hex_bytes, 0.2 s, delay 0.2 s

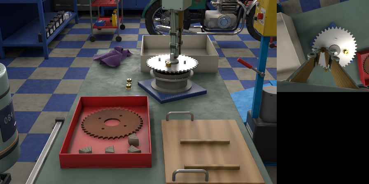R 142 412 1327, 0 100 0, -40 0 -92, 16. Camera 561, 0 41 91, 100 1 0

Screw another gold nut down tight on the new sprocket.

800800800802800BF5F1E
